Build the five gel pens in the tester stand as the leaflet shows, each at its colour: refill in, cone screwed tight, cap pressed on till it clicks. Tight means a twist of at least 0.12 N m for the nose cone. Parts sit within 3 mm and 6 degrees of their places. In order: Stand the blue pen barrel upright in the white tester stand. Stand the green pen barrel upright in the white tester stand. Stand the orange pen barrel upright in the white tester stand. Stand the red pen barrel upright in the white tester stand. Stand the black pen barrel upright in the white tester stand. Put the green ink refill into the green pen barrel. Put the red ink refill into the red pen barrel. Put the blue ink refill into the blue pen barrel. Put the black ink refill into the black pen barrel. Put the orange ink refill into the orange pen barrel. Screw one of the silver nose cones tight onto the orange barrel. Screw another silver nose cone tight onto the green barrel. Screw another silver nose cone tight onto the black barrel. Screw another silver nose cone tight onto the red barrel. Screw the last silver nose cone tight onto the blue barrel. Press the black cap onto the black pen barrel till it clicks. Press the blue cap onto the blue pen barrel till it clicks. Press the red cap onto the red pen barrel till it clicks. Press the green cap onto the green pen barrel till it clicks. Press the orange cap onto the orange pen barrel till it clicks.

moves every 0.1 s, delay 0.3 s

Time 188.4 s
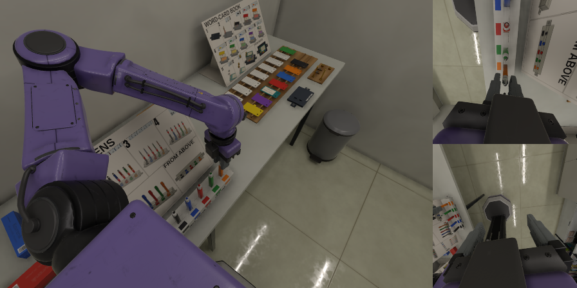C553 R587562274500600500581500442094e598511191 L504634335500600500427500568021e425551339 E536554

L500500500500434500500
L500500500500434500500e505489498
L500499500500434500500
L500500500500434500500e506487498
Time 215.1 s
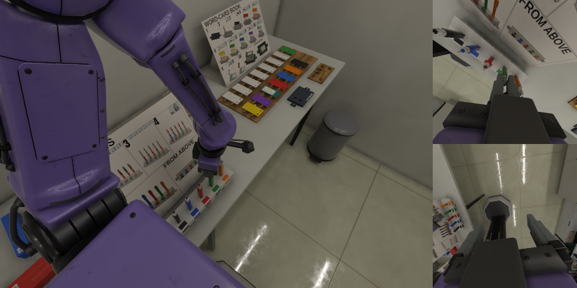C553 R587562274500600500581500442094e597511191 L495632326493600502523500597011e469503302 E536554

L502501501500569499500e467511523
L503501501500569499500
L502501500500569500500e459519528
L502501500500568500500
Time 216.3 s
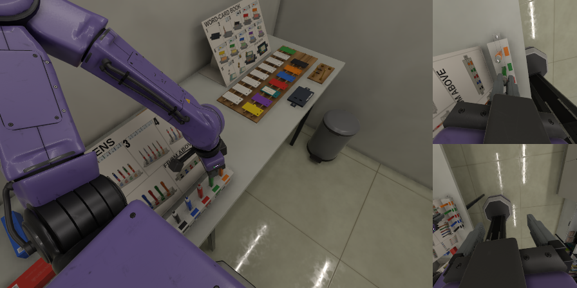C553 R587562274500600500581500442094e598511191 L497632326507600502534499406011e431521325 E536554

L499501498500569500500
L498501498500569500500e492524509
L498501499500569500500
L497501499500568500500
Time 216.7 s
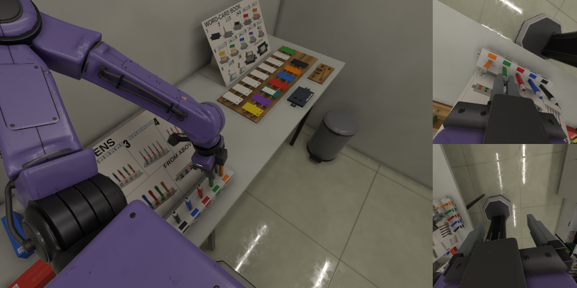C553 R587562274500600500581500442094e598511191 L497633325506600496451499413011e424532330 E536554

L497501500500568499500e500516507
L497501500500569499500
L498501501500569500500
L498501501500568500500e503511506
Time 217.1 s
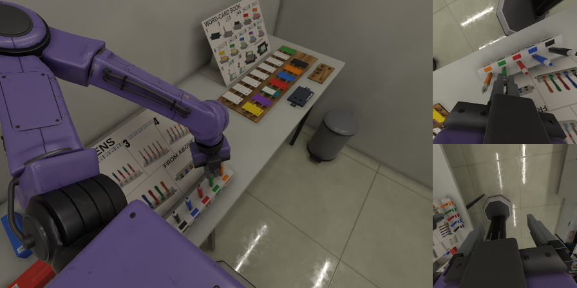C553 R587562274500600500581500442094e597511191 L497633324501600492402499481011e422539333 E536554

L499501501500568500500
L499501502500568499500
L499501502500568499500
L499501502500568500500e496514503
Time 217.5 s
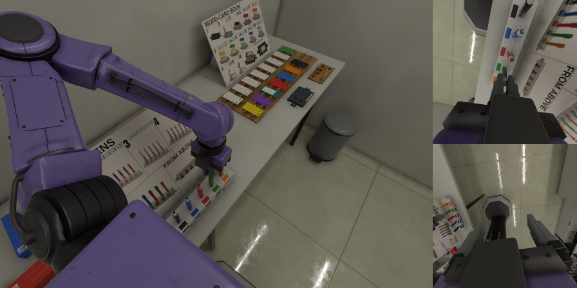C553 R587562274500600500581500442094e598511191 L496633325495600494422499563011e423543335 E536554

L500501502500564500500
L500501502500544500500
L500501501500522500500
hold
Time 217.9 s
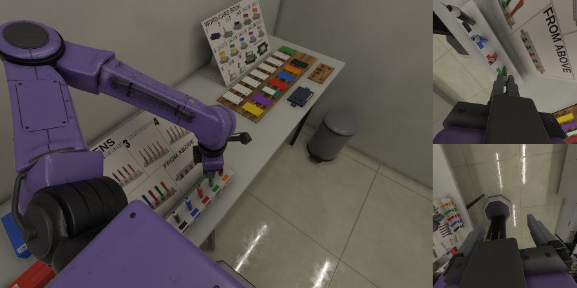C553 R587562274500600500581500442094e597511191 L495633325493600500498499600011e422547336 E536554

hold
hold
L500501499500475499514
L500501498500450499510
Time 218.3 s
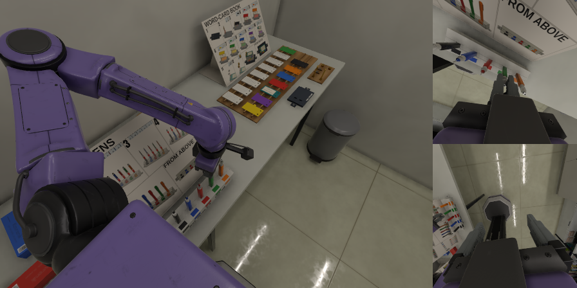C553 R587562274500600500581500442094e597511191 L495633326493600503537499593011e421550337 E536554

L501501498500433498500
L501500498500431498500e499491496
L502500498500431498500
L502500498500431499500e498494497
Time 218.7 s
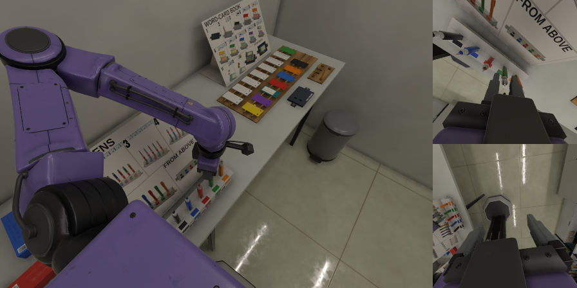C553 R587562274500600500581500442094e597511191 L495633326493600501511499599021e421548336 E536554

L502500499501431499500
L501500500501431500500
L501500500501431500500e501487495
L501499500501431500500
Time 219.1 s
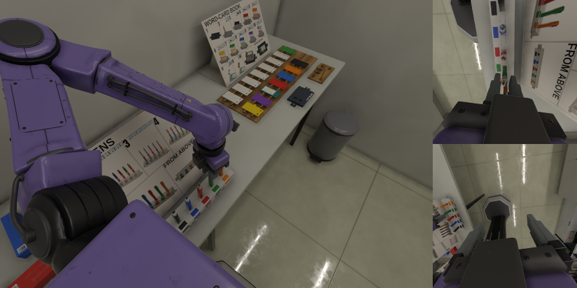C553 R587562274500600500581500442094e597511191 L496633325497600497430500572021e421545335 E536554

L501500500502431500500e505484495
L501500501502431501500
L500500501501430501500e512478495
L500499501501430501500
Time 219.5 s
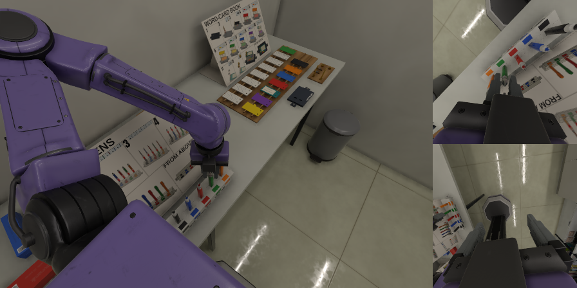C553 R587562274500600500581500442094e597511191 L496633325500600497400500492021e421541333 E536554

L500499501500431501500e516476492
L499500500500431501500
L499500500500431501500e519476490
L500500500500431501500
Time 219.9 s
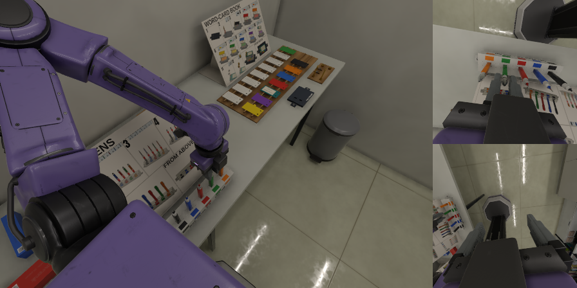C553 R587562274500600500581500442094e597511191 L497633325501600499443500418021e426533331 E536554

L500500500500431500500e522475487
L500500500500431500500
L500500500500431500500e525475482
L500499500500431500500
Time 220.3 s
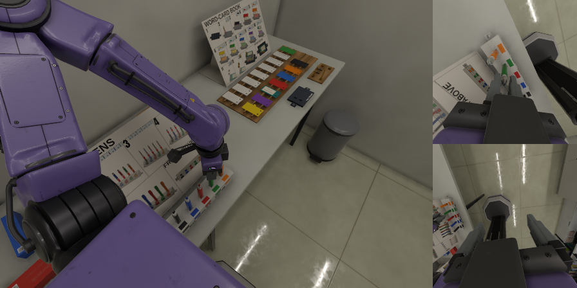C553 R587562274500600500581500442094e597511191 L496633325500600500527500404021e433523327 E536554

L500499500500431500500
L500499500500431499500e530479477
L500500500500431499500
L500500500499431500500
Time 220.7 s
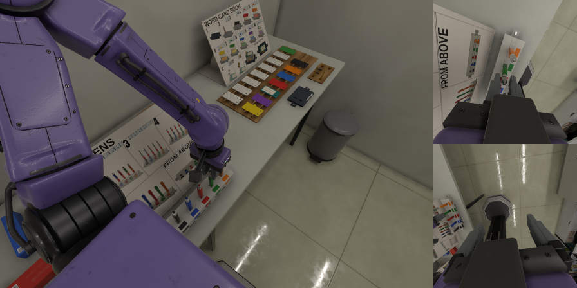C553 R587562274500600500581500442094e597511191 L496633325500600500591500459021e443513321 E536554

L500500500499431500500e530488478
L500500500500432500500
L500500500500432500500e525492479
L500500500500436500500
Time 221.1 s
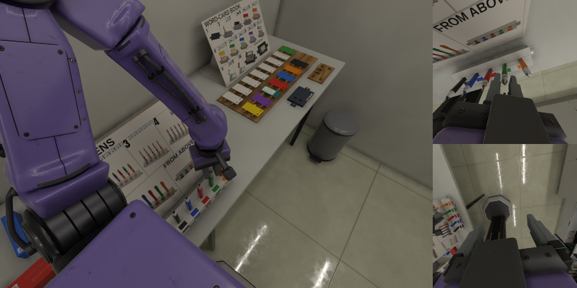C553 R587562274500600500581500442094e597511191 L496633325500600500589500545021e455506312 E536554

L500500500500456500500
L500500500500479500500
hold
hold
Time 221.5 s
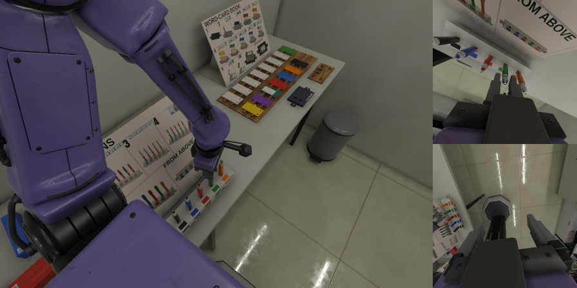C553 R587562274500600500581500442094e597511191 L496633325500600500524500597021e465503304 E536554

hold
L499500500500524500479e490502509
L499500500500548500500
L500500500500564500500e475506520
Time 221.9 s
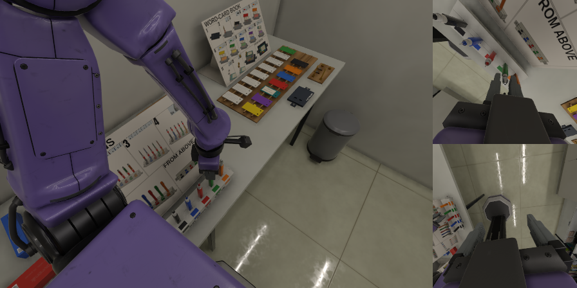C553 R587562274500600500581500442094e597511191 L496633325500600500505500600021e467503303 E536554

L500500500500568500500
L500500500500568500500e470511523
L499500500500568500500
L499500500500567500500e467516525
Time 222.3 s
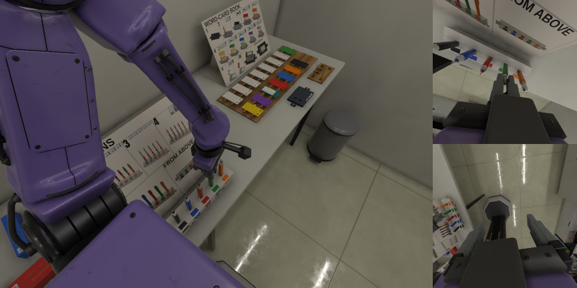C553 R587562274500600500581500442094e597511191 L496633325500600500550500586011e462504307 E536554

L500500500500568500500
L500500500500568500500e468522524
L500500500500568500500
L500501500500567500500e470526520
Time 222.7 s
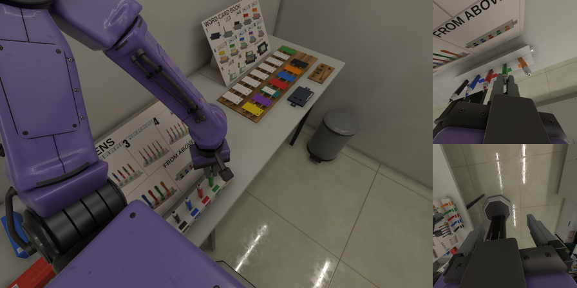C553 R587562274500600500581500442094e597511191 L496633325500600500599500517011e451508315 E536554

L500501500500567500500
L500500500500567500500e474527517
L500500500500568500500
L500500500500568500500e479527513
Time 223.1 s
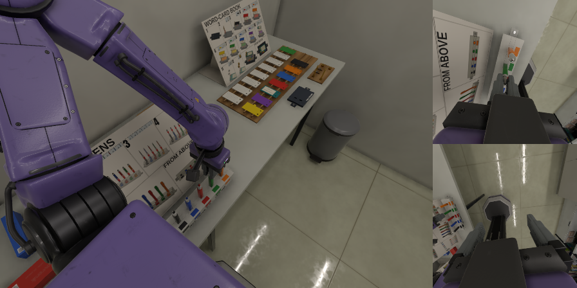C553 R587562274500600500581500442094e598511191 L496633325500600500577500436011e439516323 E536554

L500501500500568500500
L500500500500568500500e482526510
L500500500500568500500
L501500500500568500500e487523507
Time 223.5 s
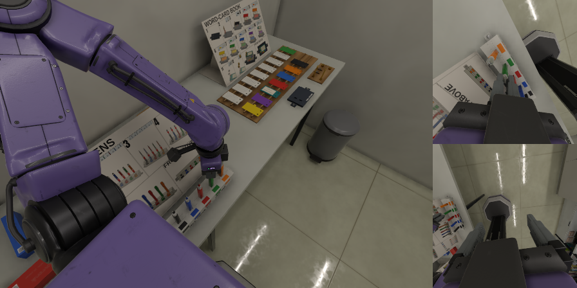C553 R587562274500600500581500442094e598511191 L496633325500600500501500400011e431526329 E536554

L501500500500568500500
L500500500500568500500e489521505
L500500500500568500500
L500501500500568500500e491519504
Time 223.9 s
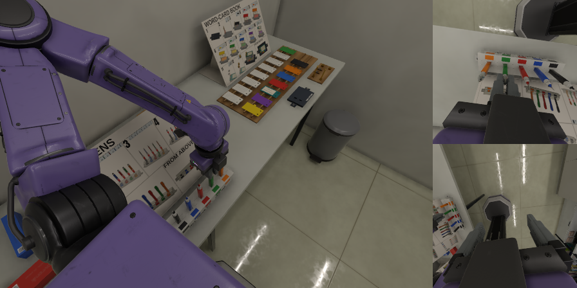C553 R587562274500600500581500442094e598511191 L496633326500600500425500434011e425535332 E536554

L500501499500568500500
L500500499500568500500
L500500499500568500500e494515502
L500500499500568500500
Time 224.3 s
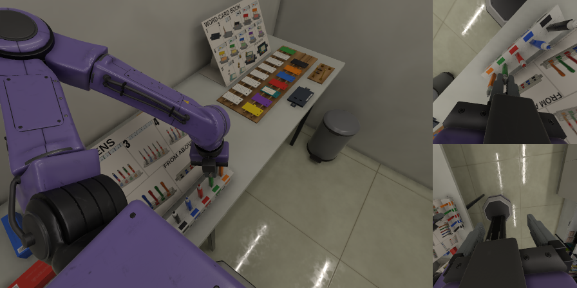C553 R587562274500600500581500442094e597511191 L496633326500600500401500515011e421542334 E536554

L500500500500568500500
L500500500500568500500
L500500500500564500500e497510501
L500500500500544500500
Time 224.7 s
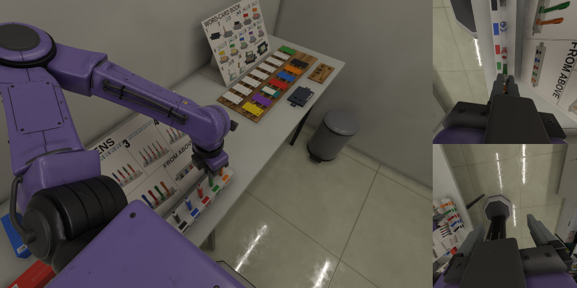C553 R587562274500600500581500442094e597511191 L496633325500600500447500585011e419547334 E536554

L500500500500521500500
hold
hold
hold
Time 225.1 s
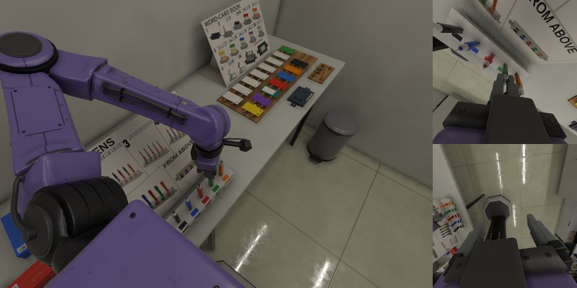C553 R587562274500600500581500442094e597511191 L496633325500600500521500598011e417550335 E536554

L500500500500476500514
L500500500500452500510e503495500
L500500500500436500500
L500500499500433500500
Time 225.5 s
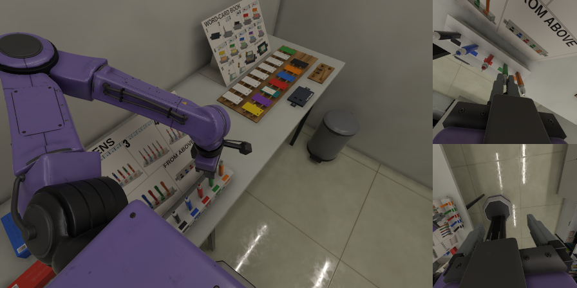C553 R587562274500600500581500442094e597511191 L496633325500600500526500597011e417551335 E536554

L500500500500432500500
L500500500500432500500e506487498
L500500500500432500500
L500500500500432501500e507487499
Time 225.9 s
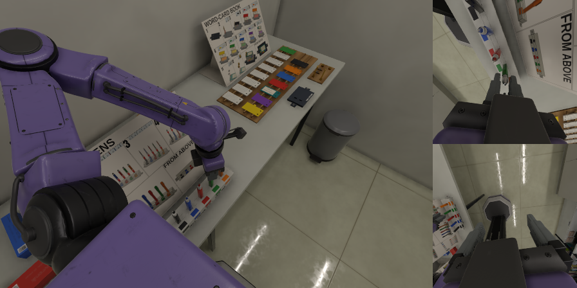C553 R587562274500600500581500442094e597511191 L496634325500600500459500591021e419548335 E536554

L500500499500432501500
L500500500500432500500
L500499500500432500500
L500499500500432500500e510481495
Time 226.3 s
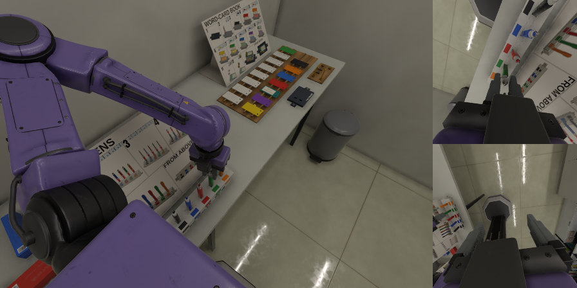C553 R587562274500600500581500442094e597511191 L496634325500600500404500528021e421543334 E536554

L500500500500432500500
L500500500500432500500e512480494
L500500500500432500500
L500500500500432500500e516477491
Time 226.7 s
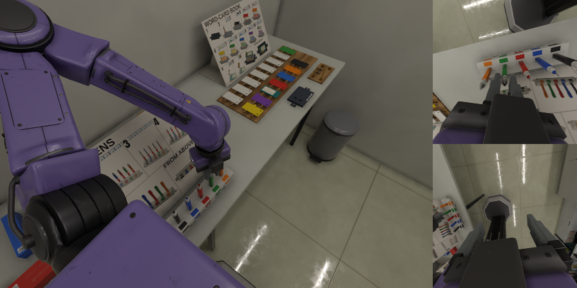C553 R587562274500600500581500442094e597511191 L496634325500600500417500445021e424536332 E536554

L500500500500433500500
L500500500500433500500e519476488
L500499500499432500500
L499499500499432500500e523475484
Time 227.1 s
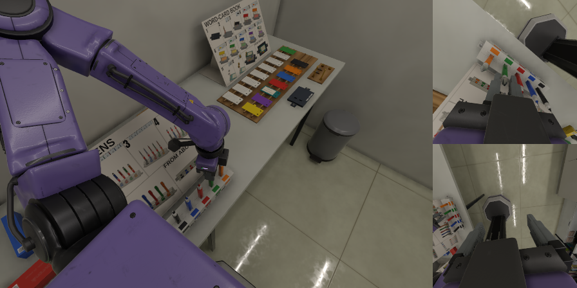C553 R587562274500600500581500442094e597511191 L496634325500600500488500401021e430528330 E536554

L500500500500432500500e526475483
L500500500500432500500
L500500499500432500500e530478479
L500499500500432500500
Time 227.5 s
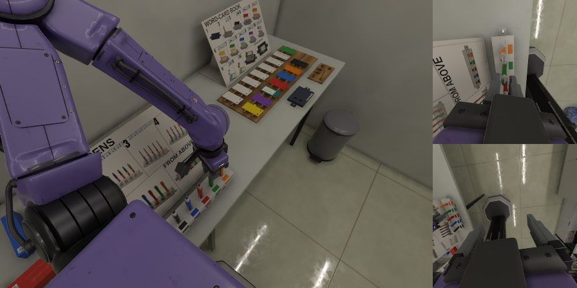C553 R587562274500600500581500442094e597511191 L496634325500600500568500426021e438518325 E536554

L500500500500433500500
L500500500500433500500e531485477
L500500500500433500500
L500499500500432500500
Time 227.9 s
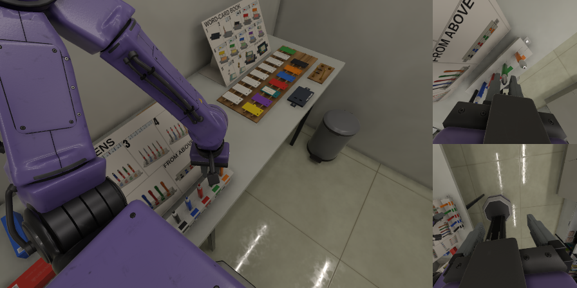C553 R587562274500600500581500442094e597511191 L496634325500600500600500504021e449510317 E536554

L500500500500432500500e525492480
L500500500500433500500
L500500500500433500500e528495477
L500500500500437500500e535496471
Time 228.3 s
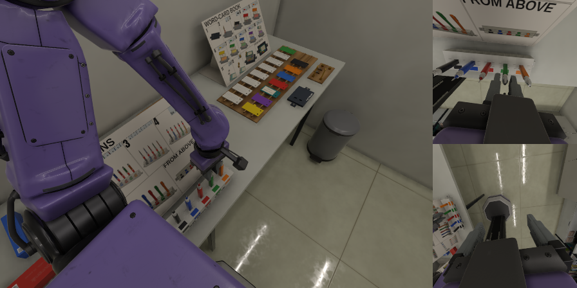C553 R587562274500600500581500442094e597511191 L496633325500600500562500578021e461504308 E536554

L500500500500457500500
L500500500500479500500
hold
hold
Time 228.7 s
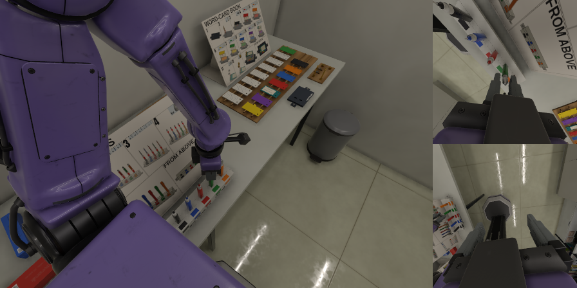C553 R587562274500600500581500442094e597511191 L496634325500600500482500598021e471502300 E536554

L500500500
L500500500500505500479
L501499499500524500500
L500500500500545500500
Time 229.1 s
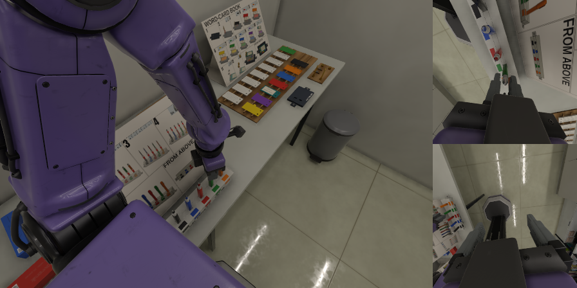C553 R587562274500600500581500442094e597511191 L496634325500600500464500593021e475502297 E536554

L500500500500560500500
L500500500500564500500
L500500500500565500500e478503518
L500500500500565500500
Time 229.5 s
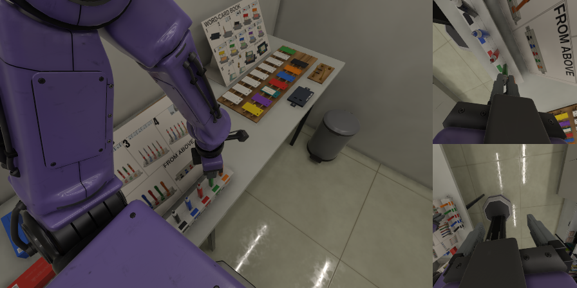C553 R587562274500600500581500442094e597511191 L496633325500600500489500599011e472502299 E536554

L500500500500565500500
L500500500500565499500
L500500500500565500500e471509522
L500500500500565500500
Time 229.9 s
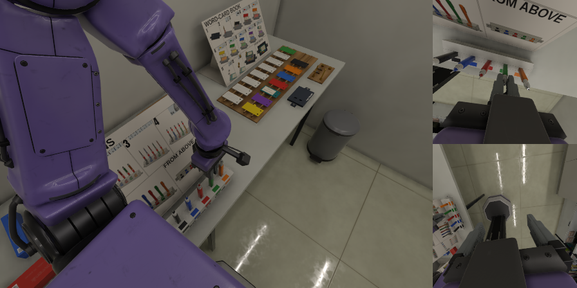C553 R587562274500600500581500442094e597511191 L496634325499600500566500575011e465503305 E536554

L500500500500565500500
L501500500500565500500e468518524
L501500500500565500500
L501500500500564500500
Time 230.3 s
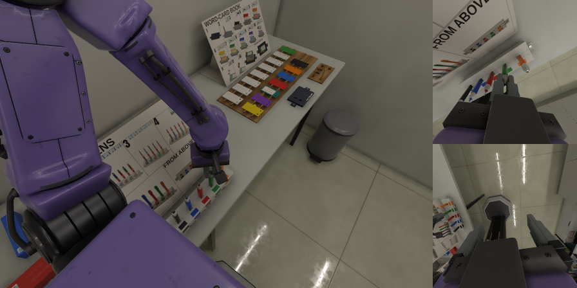C553 R587562274500600500581500442094e597511191 L496634325500600500600500502011e455506313 E536554

L500501500499564500500e470524521
L500501500500565500500
L500500500500565500500e472527518
L500500500500565500500
